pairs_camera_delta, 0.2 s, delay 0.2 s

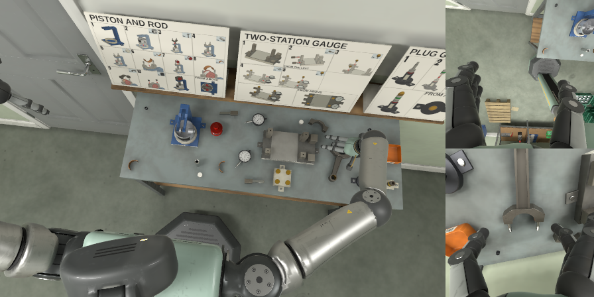R 527 8 1287, 6 10 99, -93 -35 9, 106, tips 0 -63 145, 23 102 129, 0 61 147, -23 101 131. L -580 -115 859, 0 27 96, 99 11 -3, 126, tips 0 76 145, 23 -74 147, 0 -74 147, -23 -74 147. Base. Camera 1307, 0 -27 -96

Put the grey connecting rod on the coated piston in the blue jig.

R: position x=-5 y=+2 z=+10 rotation rx=+0.0 ry=+0.0 rz=+0.3 grip=+1 thumb thumb_x=+0 thumb_y=+0 thumb_z=+0 index index_x=+0 index_y=+0 index_z=+0 middle middle_x=+0 middle_y=+0 middle_z=+0 ring ring_x=+0 ring_y=+3 ring_z=-3 | base forward=+0 left=+0 turn_left=+0.0
